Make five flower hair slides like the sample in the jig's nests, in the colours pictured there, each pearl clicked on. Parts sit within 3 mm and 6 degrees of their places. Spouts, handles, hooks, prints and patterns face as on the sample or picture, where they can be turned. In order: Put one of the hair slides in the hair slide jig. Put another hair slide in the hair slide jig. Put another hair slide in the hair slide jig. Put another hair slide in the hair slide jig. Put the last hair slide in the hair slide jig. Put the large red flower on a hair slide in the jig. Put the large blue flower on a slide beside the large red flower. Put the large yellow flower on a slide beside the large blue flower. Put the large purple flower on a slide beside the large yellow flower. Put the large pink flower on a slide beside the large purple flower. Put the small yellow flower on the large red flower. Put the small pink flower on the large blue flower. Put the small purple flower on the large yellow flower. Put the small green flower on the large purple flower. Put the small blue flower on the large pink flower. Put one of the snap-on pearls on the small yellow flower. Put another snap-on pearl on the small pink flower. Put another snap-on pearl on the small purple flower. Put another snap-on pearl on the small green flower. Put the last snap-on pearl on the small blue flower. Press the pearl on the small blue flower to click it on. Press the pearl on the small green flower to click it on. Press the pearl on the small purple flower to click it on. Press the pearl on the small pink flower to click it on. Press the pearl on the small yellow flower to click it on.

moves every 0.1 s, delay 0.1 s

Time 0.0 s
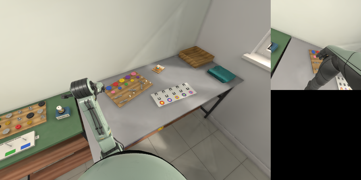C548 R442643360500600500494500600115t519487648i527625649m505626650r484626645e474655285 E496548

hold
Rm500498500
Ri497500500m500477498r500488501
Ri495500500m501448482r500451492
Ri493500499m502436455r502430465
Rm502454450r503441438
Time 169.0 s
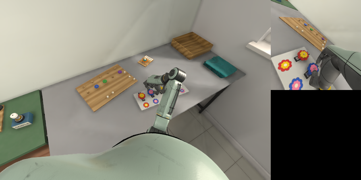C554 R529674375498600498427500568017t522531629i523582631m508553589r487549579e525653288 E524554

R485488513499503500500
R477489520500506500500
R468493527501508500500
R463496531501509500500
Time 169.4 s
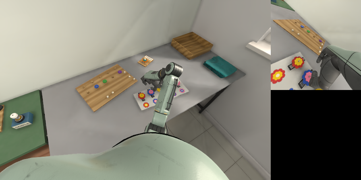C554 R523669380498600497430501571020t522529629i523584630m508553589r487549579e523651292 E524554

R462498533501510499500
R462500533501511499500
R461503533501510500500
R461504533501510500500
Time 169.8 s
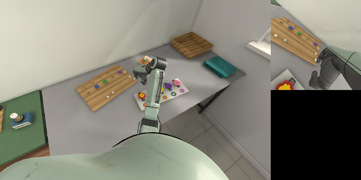C554 R506668395499600498441501581020t522529629i523584630m508553589r487549579e515649299 E524554

R461505533501510500500
R461505533502510499500
R462507532502511499500
R463508532502510500500
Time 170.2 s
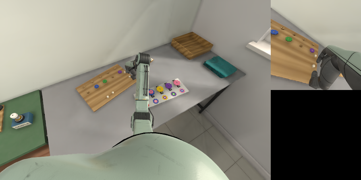C554 R489670409499600498454502589020t522529629i523584630m508553589r487549579e506644306 E524554

R467507528502509500500
R473507523502508499500
R479506518501506499500
R485505513501504500500
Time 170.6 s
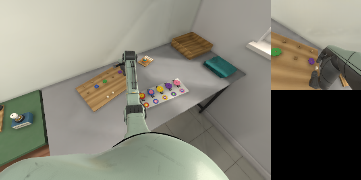C554 R475673421500600499467501594020t522529629i523584630m508553589r487549579e498638312 E524554

R491505508
R496504504501502500500
R498502502
R499501501
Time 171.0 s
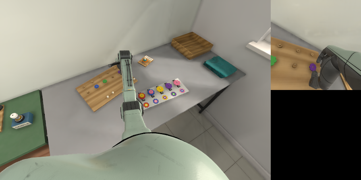C554 R470675426500600499471501596020t522529629i523584630m508553589r487549579e495635315 E524554

hold
hold
hold
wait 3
R499503501500499500500
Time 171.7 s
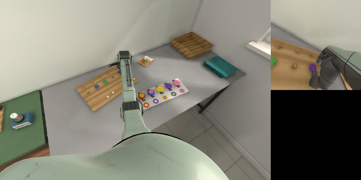C554 R470676426500600500471500596020t522529629i523584630m508553589r487549579e495635315 E524554

R499505502
R499506502500499500500
R499506502
R500507501
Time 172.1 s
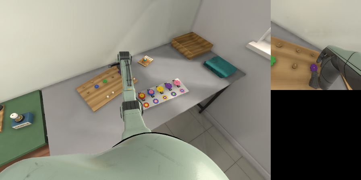C554 R469678427500600500470500595020t522529629i523584630m508553589r487549579e495635315 E524554

R500506500
R500505500
R500503500
R500502500
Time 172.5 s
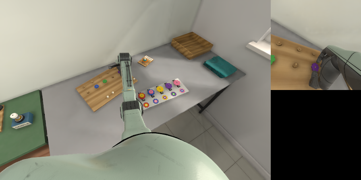C554 R469680427500600500470500595020t522529629i523584630m508553589r487549579e495635315 E524554

hold
R500500500500499500500
hold
hold
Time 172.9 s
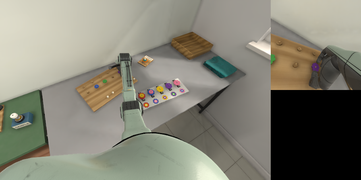C554 R469681427500600500469500595020t522529629i523584630m508553589r487549579e495635315 E524554

Rt500502500i500499500
Rt500505500i500495501
hold
Ri500495500
Ri501494500
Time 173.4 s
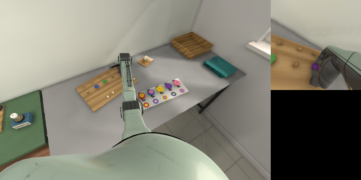C554 R469681427500600500469500595014t522533629i523580631m508553589r487549579e495635315 E524554

Rt500498500i500497500
Rt500499499i500498499
Rt501501498i501497497m500500497r500500497
R500499499m500500496r500500496
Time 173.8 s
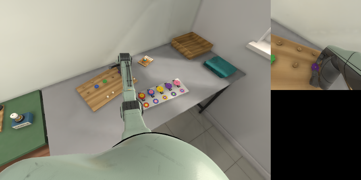C554 R469681427500600500469500595013t522532629i523577631m508553589r487549579e495635315 E524554

R500495499t501504499i501495498
R501491499t500504499m500500496r500500497
R504488498i501494498m500500496r500500497
R509486496t499505498i501493498m500500496r500500497
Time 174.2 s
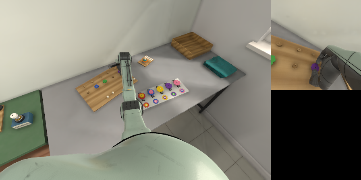C554 R470678427500600500469500595013t523533629i524578631m508553584r487549575e495635315 E524554

R518487492500498500500m500500496r500501497
R528488487500496500500m500500496r500501497
R537489482500494500500
R543490480500492500500i501493497m500501497r500501497
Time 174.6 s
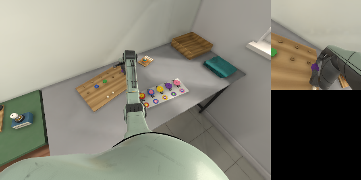C554 R479673422500600501465500594013t522533629i524577631m508553579r487550571e499637313 E524554

R546493478499491500500
R547495478499491500500
R546497478499492500500m500500499r500501499
R546498478499492500500
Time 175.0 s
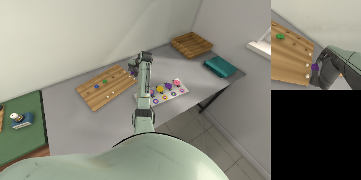C554 R499669413500600501453499588013t522533629i523577631m508554576r487551568e509642308 E524554

R547499478499492500500
R547499479499492500500
R546501478499492500500
R547501478499491500500
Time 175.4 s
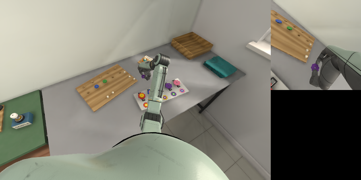C554 R519669403500600501443499582013t522533629i523577631m508554576r487551568e519644304 E524554

R547502478499491500500
R546502479499492500500
R540503481499493500500
R533503484499494500500
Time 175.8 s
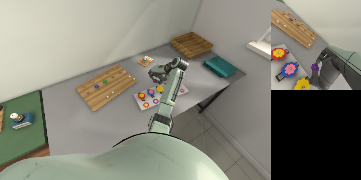C554 R539670393500600501433499574013t522533629i523577631m508554576r487551568e529644301 E524554

R524503489499496500500
R518503492499497500500
R512503495
R507503497500499499500
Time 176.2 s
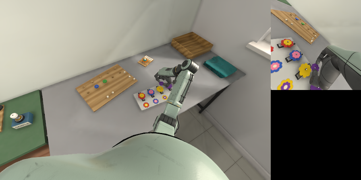C554 R549671389500600500428500570013t522533629i523577631m508554576r487551568e536643300 E524554

R503503498
hold
hold
hold
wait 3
